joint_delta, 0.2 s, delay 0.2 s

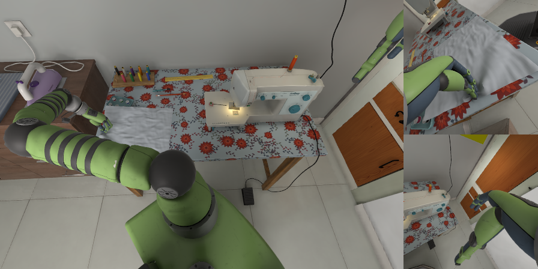R joints -61 23 -13 81 -38 68 55, 511 96 598, 0 0 -100, 100 0 0, 118, tips 15 -28 141, 23 110 144, 6 110 144. L joints -43 -69 -109 70 -40 74 -120, -59 813 15, -9 8 -99, -79 61 12, 0, tips 15 -32 146, 23 -44 143, 6 -45 143. Torso joints 511. Camera 12 57 860, 33 41 -85, 79 -62 0

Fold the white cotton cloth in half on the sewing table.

R500499500501500500500500 L526534521552513497526500t501489499i499504498m500503499
